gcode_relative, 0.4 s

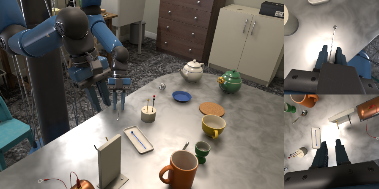R 559 -100 232, 24 17 -96, 0 -98 -18, 22. L 359 113 18, 42 -34 -84, -63 -78 0, 22. Camera 1032 -400 614, -61 59 -53, 66 75 6

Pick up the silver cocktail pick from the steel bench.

T2 G91 G1 X-0.1 Y-0.4 Z-0.2 A0.0 B0.0 C0.0 S0.0
